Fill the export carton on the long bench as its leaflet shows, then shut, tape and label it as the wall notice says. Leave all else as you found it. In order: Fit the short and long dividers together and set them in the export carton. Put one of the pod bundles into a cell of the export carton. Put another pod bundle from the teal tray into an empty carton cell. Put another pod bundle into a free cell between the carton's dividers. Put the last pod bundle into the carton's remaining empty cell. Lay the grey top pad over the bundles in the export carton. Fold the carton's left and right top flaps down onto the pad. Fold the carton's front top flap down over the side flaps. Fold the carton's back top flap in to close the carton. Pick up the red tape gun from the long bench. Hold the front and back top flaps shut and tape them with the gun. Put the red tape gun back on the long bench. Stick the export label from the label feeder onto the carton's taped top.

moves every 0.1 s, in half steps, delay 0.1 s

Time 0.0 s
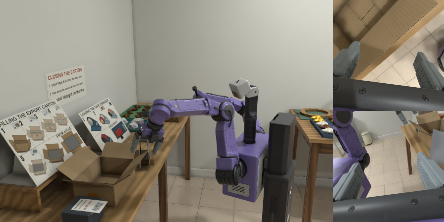C515 R540613663476514404403503525094e632630731 L474628550462591516586529541094e566593583

hold
R500498500 L500498500
R500492500e500492500 L500492500e500492500
R500484500e500484500 L500484500e500484500
R502474499e500474500 L500474500e500474500
R502466499e500464500 L500466500e500464500
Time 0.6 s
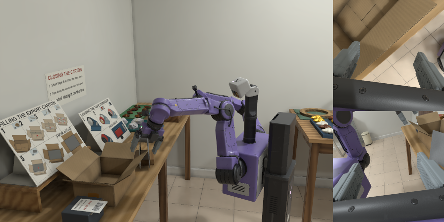C515 R540611663476514404403503525094e632628731 L474626550462591516586529541094e566591583

R500456500e500456500 L500456500e500456500
R500446500e500448500 L500448500e500448500
R500438500e499442498 L502438499e500444497
R500434500e499440498 L502434499e500442497
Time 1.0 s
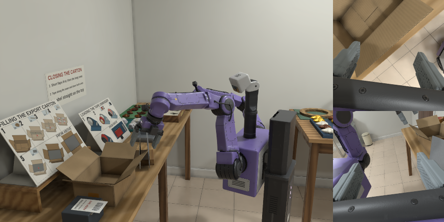C515 R540603663476514404403503525094e632620731 L474618550462591516587529541094e566584583

R500434500e499440498 L500434500e500442497
R500436500e499440498 L500436500e500442497
R500440500e500442500 L500440500e500444500
R500442500e500444500 L500442500e500444500
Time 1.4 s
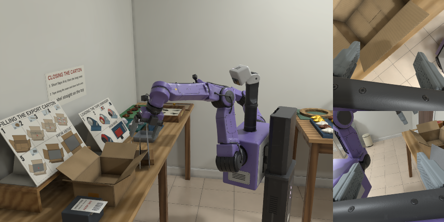C515 R540592663476514404403503525094e632611731 L474608550462591516587529541094e566574583

R500446500e500446500 L500446500e500444500
R500446500e500446500 L500446500e500444500
R500448500e501446502 L500448500e500444500
R500444500e500444500 L500444500e500444500
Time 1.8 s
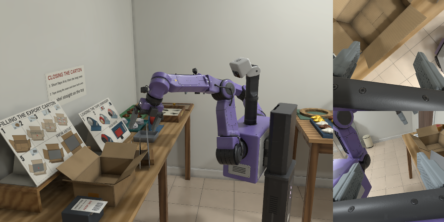C515 R540583663476514404403503525094e632602731 L474599550462591516587529541094e566565583

R500444500e500444500 L500446500e500444500
R500442500e500442500 L500442500e500444500
R500444500e500444500 L500444500e500444500
R500444500e500444500 L500444500e500444500
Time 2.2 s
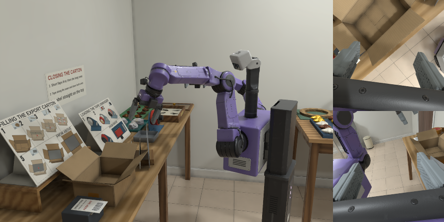C515 R540574663476514404403503525094e632593731 L474590550462591516587529541094e566556583

R500446500e500446500 L500446500e500444500
R500444500e500444500 L500444500e500444500
R500444500e500444500 L500444500e500444500
R500444500e500444500 L500444500e500444500
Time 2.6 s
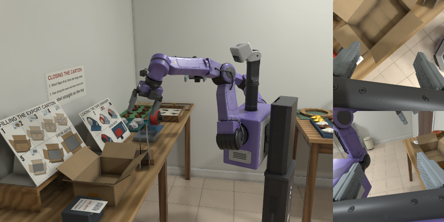C515 R540565663476514404403503525094e632584731 L474581550462591516587529541094e566547583

R502444499e500444500 L500444500e500444500
R502444499e500444500 L500444500e500444500
R500442500e500444500 L500442500e500444500
R500444500e500444500 L502446499e500444500
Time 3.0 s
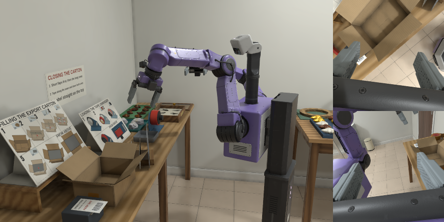C515 R540556663476514404403503525094e632575731 L474572550462591516587529541094e566538583

R500444500e500444500 L502444499e500444500
R500446500e500444500 L500446500e500444500
R500444500e500444500 L500444500e500444500
R500446500e500444500 L500446500e498444501
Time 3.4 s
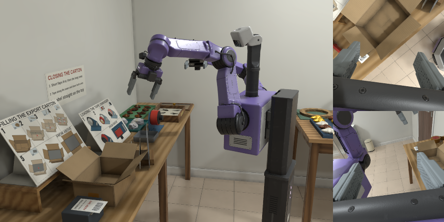C515 R540547663476514404403503525094e632566731 L474563550462591516587529541094e566529583

R500444500e500444500 L500444500e498444501
R500444500e500444500 L500444500e498444501
R500444500e500444500 L500442500e500444500
R500444500e500444500 L500444500e500444500
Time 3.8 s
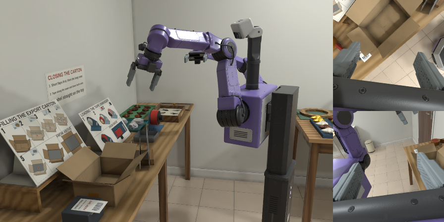C515 R540538663476514404403503525094e632557731 L474554550462591516587529541094e566520583

R500446500e500444500 L500444500e500444500
R500446500e501446502 L500446500e500444500
R500450500e501446502 L500452500e500444503
R500456500e503450503 L500458500e501446504
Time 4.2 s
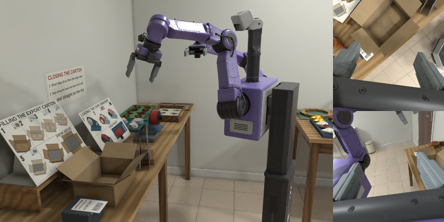C515 R540530663476514404403503525094e632548731 L474545550462591516586529541094e566511583

R500466500e501460502 L500466500e501458504
R500476500e501472502 L500476500e500470503
L500486500
hold
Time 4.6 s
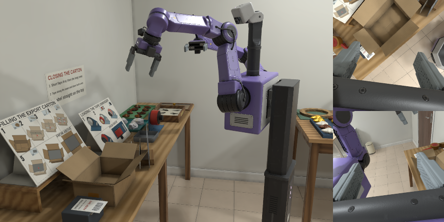C515 R540525663476514404403503525094e632542731 L474541550462591516586529541094e566505583

hold
hold
R502498499 B501500502
B507500510
B517500524
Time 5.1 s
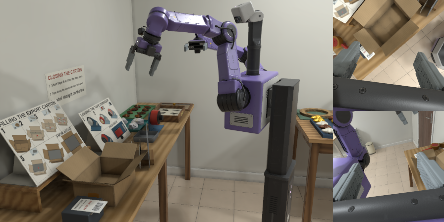C515 R540525662477514404403503524094e631542732 L474540549461591516586529541094e565505583

L497500500 B527501539
L490504501 B536502553
B544503563
R492502496 B551503570
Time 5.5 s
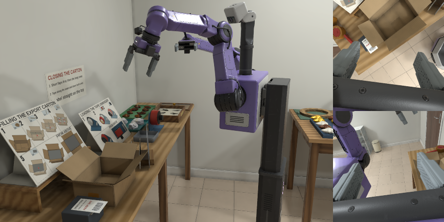C515 R520525658490514401401503510094e601542738 L471540536459591510580529553094e557505583

R496500495 L499502496 B554504575
B556504579
B555504579
B553504574
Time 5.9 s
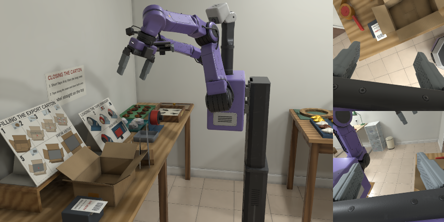C515 R490525644512514402401503488094e551542741 L469540515458591502566529569094e543505579

B549503570
L503498497 B544503561
B536502550
B527501538
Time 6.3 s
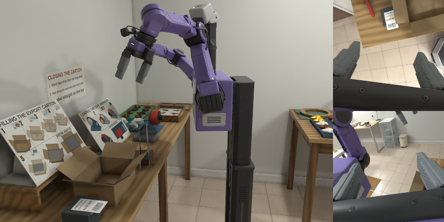C515 R468525628530514405404503471094e511542735 L471541497459591494553529580094e532505574

B517501523
R508496504 L507496505
R508496506 L505496506
hold
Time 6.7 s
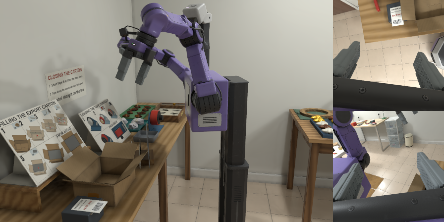C515 R464525624533514407406503467094e503542733 L471541494459591493549529582094e529505573

hold
hold
R495502497
hold
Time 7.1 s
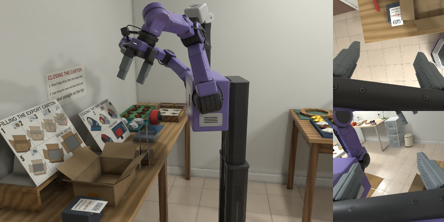C515 R464525625533514407406503467094e503542733 L472540494459591492549529582094e530505573

hold
L503498500
hold
hold
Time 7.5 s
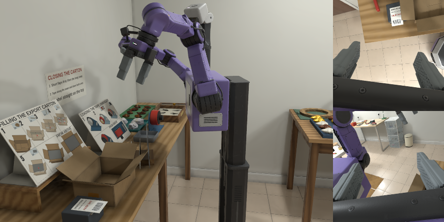C515 R464525625533514407406503467094e503542733 L472540494459591492549529582094e530505573

hold
L497502500
L490506503500502500500
L475516511501506502500
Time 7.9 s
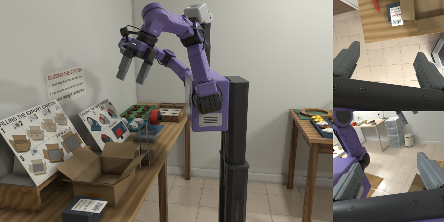C515 R464525625533514407406503467094e503542733 L471541494459591492549529582094e529505573

L452530517504512502500
L427548528505516503500
L406566540508522504500
L389582554511524504500e471504480
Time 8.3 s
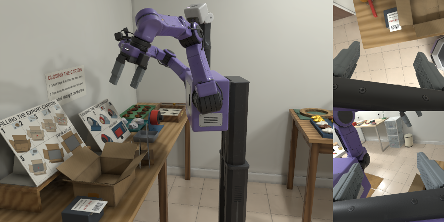C515 R464525625533514407406503467094e503542733 L462547498457590498555528578094e526506572

L379598573515528506500e465506474
L368614592516530507500e463508471
L365628616521532509500e454512470
L366640639525532511500e450516469
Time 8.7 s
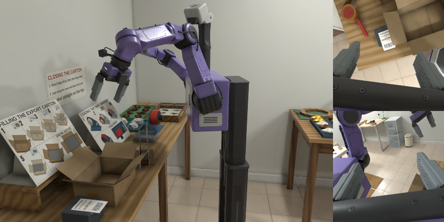C515 R464525625533514407406503467094e503542733 L441564511456589513567523571094e520507567

L373648663530532511500e448518466
L387654686533530511500e445522462
L405654707537528510500e444526461
L425648728539524509500e444530461
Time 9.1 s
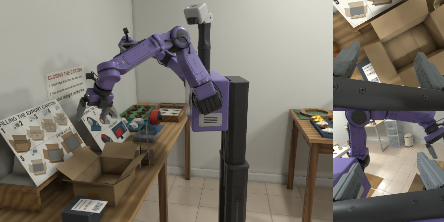C515 R464525625533514407406503467094e503542733 L422589538455582535577516562094e511510562

L449636744542520507500e443534459
L472620753541516505500e444538458
L493606754538512505500e444542458
L511594747532510504500e442548455
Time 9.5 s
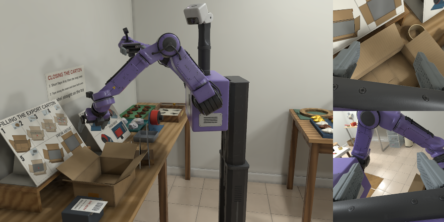C515 R464525625533514407406503467094e503542733 L415612582458570558583504555094e502516556

L526582734522508505500e440556454
L540564719515508503500e440562451
L555546699507508502500e445568450
L562528677501510502500e446572448
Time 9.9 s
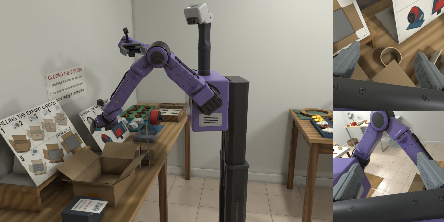C515 R464525625533514407406503467094e503542733 L421623617459564565585501552094e492526549

L568516649493514501500e450576450
L568508618486518499500e455580452
L566500588480520498500e461580454
L563492562479524497500e469578453
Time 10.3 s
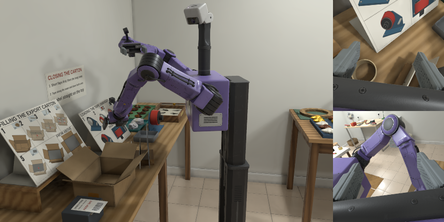C515 R464525625533514407406503467094e503542733 L430624635464568564589504545094e485538542

L562484542478526495500e474576457
L557478525479528494500e478574458
L553472513482528491500e484570462
L549470503485528492500e489562465
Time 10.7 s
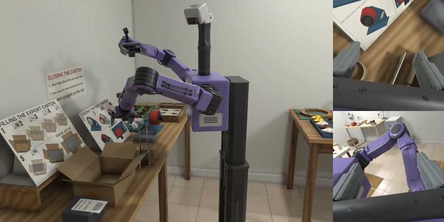C515 R464525625533514407406503467094e503542733 L439621641476576560595506531094e481549535

L543468495489528491500e493556470
L538468489491526492500e495552473
L531470487494524492500e498542476
L527474485494520492500e499536483
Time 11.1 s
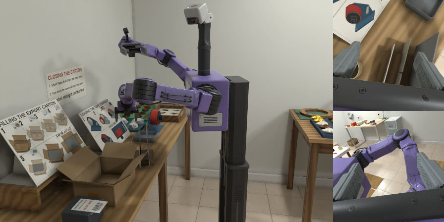C515 R464525625533514407406503467094e503542733 L446616640488581558599503517094e480558530

L521480488496518493500e500526487
L517484489e499520493
L510490494499508498500e501512492
L506494495499504498500
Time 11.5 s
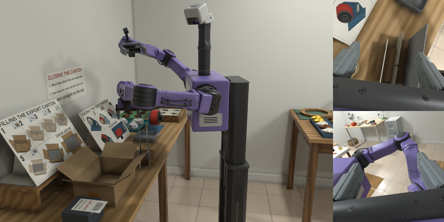C515 R464525625533514407406503467094e503542733 L448613638495582557600500509094e480561528

hold
hold
hold
R490490498491504502500 L501524502500500500475
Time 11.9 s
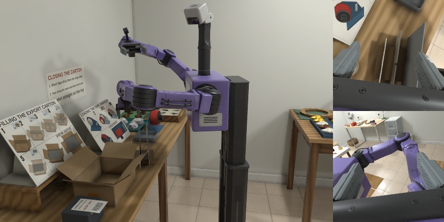C515 R464525625533514407406503467094e503542733 L449613638496582557600500508094e480562528

R479480494481508503495 L501550502500500500460
R460464489468516506500 L501588502500500500460
R439452489457526508495 L498608501500500500471
R411442494447540508500 L498610501
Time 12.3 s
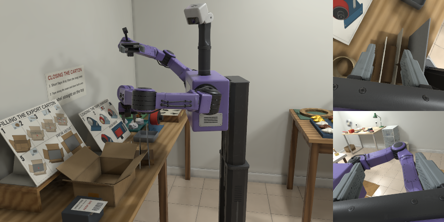C515 R459520623527501404404496473084e502544733 L449624638496582557600500508026e479566528

R385442503441552510495 L500592500
R358454520444568508500 L500560500501500502500
R339472535451578507494
R329500552466586503500
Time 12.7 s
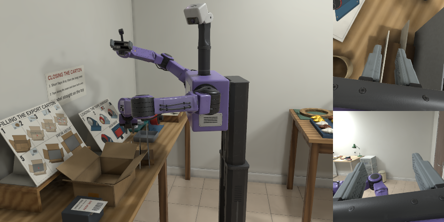C515 R439512625496472404401488508073e499550734 L449636638496582557600500508026e479572529

R328530563482588497496 L500500500500500500500
R335560571497586490500
R347586576510582484495
R367610578522574479500
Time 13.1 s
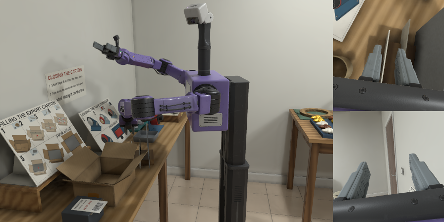C515 R412519635453467418415492552064e497559736 L449636638496582557600500508026e479572529

R385628578532566476495
R407646576542556472500
R424656571550546469495
R447666568554536465500
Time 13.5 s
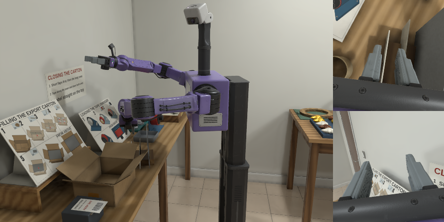C515 R394544648423494436437487576054e499561737 L449636638496582557600500508026e479572529

R467672564556526461496
R492676559559516458500
R511674556558506457495
R532672554558496454500
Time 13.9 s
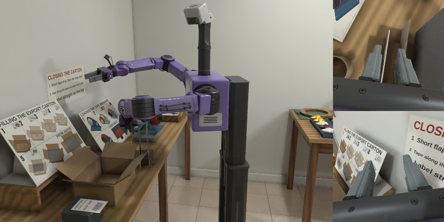C515 R392568656420526445440478577045e503547736 L449636638496582557600500508026e479572529

R550668550557486452496
R573664541553474451500
R592658532550462448495
R614648527544450447500
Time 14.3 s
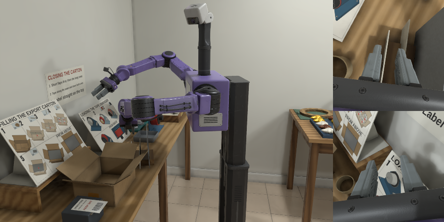C515 R401595663437560451427474563036e505547737 L449636638496582557600500508026e479572529

R631634523539440447495
R648616517529432447500
R656596515519428448497
R651570512509430451500
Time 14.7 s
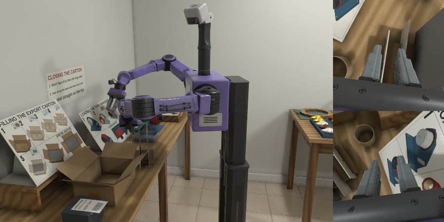C515 R423615667475583449405489530028e506552740 L449636638496582557600500508026e479572529

R637546511501436457500
R610526510496448467500
R583516506495460475500
R552508506497474484500
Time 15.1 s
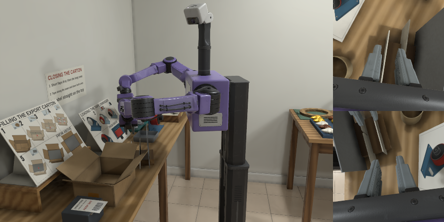C515 R443621669508584446400509499028e507555741 L449636638496582557600500508026e479572529

hold
R510502502499494496500
hold
hold
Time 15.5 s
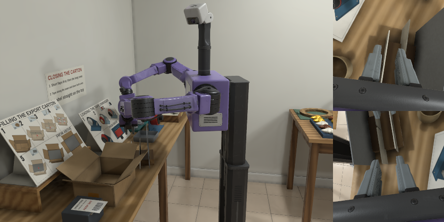C515 R446621669515583446401513492028e507556741 L449636638496582557600500508026e479572529

hold
L501524504
L501548507
L502576514
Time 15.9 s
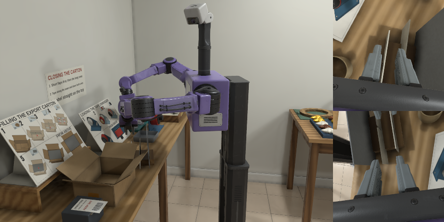C515 R446621669515583446401513492028e507556741 L449638639496582557600500508026e478573530

L500588518
L498588520
L500582521
L500574521
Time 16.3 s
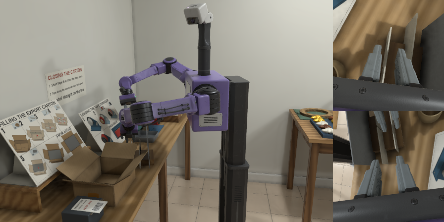C515 R446622669515583446401513492028e507556741 L449652642496582557600500507026e477581535

L500564518
L500544513
hold
hold
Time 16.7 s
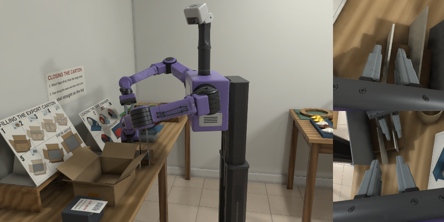C515 R446622669515583446401513492028e507556741 L449661644496582557600500508026e476585539

L500500500500500500496
L500500500
hold
L500500500500500500496
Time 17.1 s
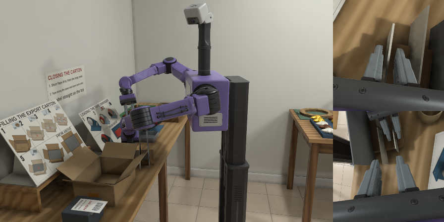C515 R446621669515583446401513492028e507556741 L449661644496582557600500508022e476586539

hold
L500500500500500500496
hold
L500500500500500500496
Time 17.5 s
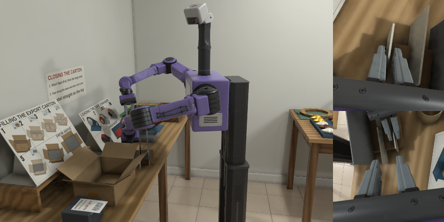C515 R446621669515583446401513492028e507556741 L449661644496582557600500508014e476586539

hold
L500498500500500500497
hold
L500498500500500500497
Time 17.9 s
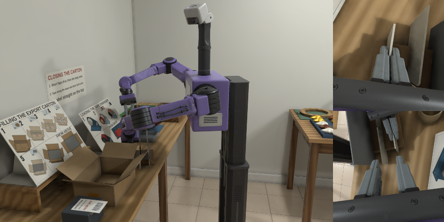C515 R446622669515583446401513492028e507556741 L449661644496582557600500508007e476586539

hold
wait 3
R522496492 L502478499
R547490484 L500454497
R583484472 L500428497
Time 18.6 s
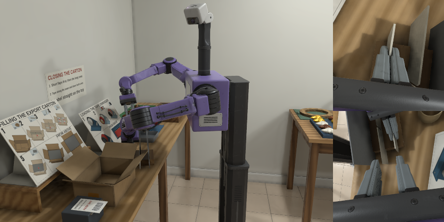C515 R447621669515583446401513492028e509556742 L448659644496582557600500508006e476584538

R610480460 L502414499
R616480442e552516524 L502406499
R598488431 L502400499
R542516441 L500394497
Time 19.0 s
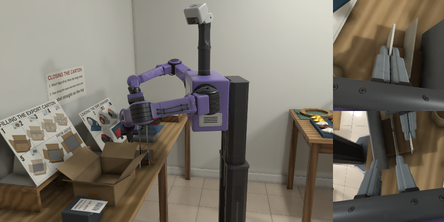C515 R464618662515583446401513493028e517559747 L449646644496582557600500508006e476577536

R485548463 L498386494
R440574488 L492380478499494498500
R423584502 L486382455499486498500
R428578508 L475410417496474498500
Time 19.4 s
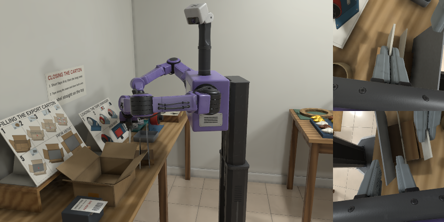C515 R462626656516583447401514492028e509556742 L448628642495582557600500509006e478567531

R441566508 L466446382495464497500
R461544504 L459478357495458497500
L457494346495454497500
L454502343492454496500
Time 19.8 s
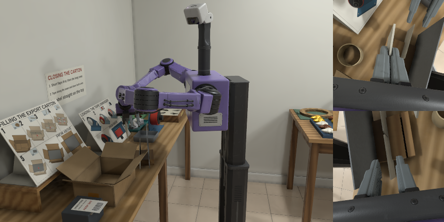C515 R454636657516583446401514492028e502557739 L443618624485583553596499528006e486562517

L456502344492452496500
L456504344492452496500
L454500343493452498500
L455500340494452500500
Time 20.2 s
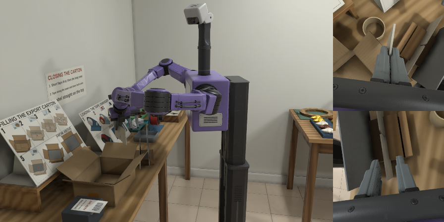C515 R453636657515583446401513492028e502557738 L436618599474586545586499552006e498561504

L455496340497452500500
L456494341498452501500
L454490343498452501500
L454486343500452503500
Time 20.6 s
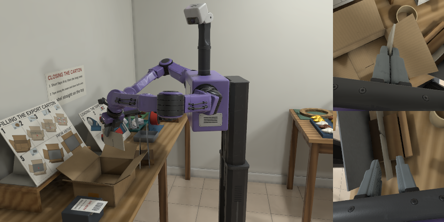C515 R453636657515583446401513492028e502557739 L429617574463586536569500572006e509562495

L454484343500452503500
L457482346501454504500
L458478347502454506500
L459476352504456507500
